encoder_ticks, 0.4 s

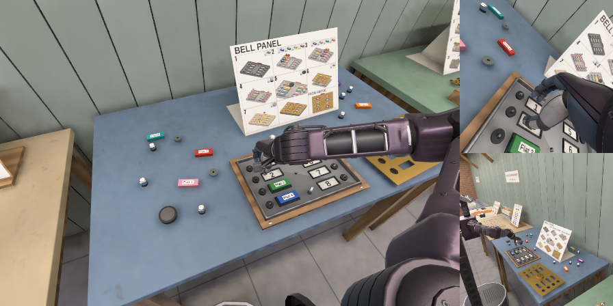R joints 91 72 -116 126 35 -57 80, 444 -254 70, 1 0 -100, 100 -7 1, 35, tips 12 15 105, 20 63 105, 5 63 105, -9 34 53, -19 34 47. Torso joints 695. Base. Camera 123 -32 563, 61 -23 -76, -36 -93 0
3079,2864,728,3487,2441,1403,2960,35,12,15,105,20,63,105,5,63,105,-9,34,53,-19,34,47,695,0,0,2048

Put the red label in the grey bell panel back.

3075,2615,766,3306,2518,1340,3060,35,13,15,105,20,63,105,5,63,105,-9,34,55,-18,33,49,694,0,0,2048
